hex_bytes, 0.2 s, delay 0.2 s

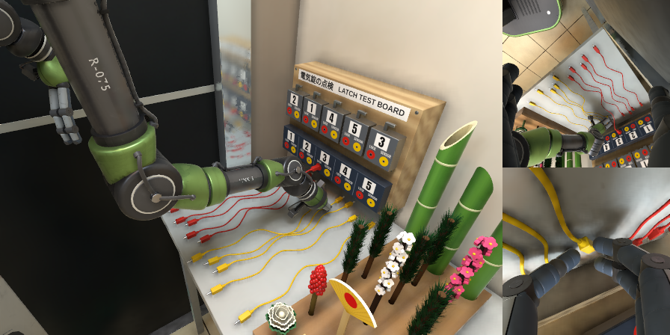R 201 568 670, 32 67 67, -70 -31 65, 13, tips 0 -15 145, 12 15 146, -12 15 146. L -344 257 573, 21 97 9, 21 -14 97, 126, tips 0 75 145, 12 -74 147, -12 -74 147. Base. Camera 1370, 0 56 83, 100 0 0

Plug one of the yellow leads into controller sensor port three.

800800800800800800FE88008057FF8007F17FB8007C5800800800800800800800000800800800800800800800800800800800800
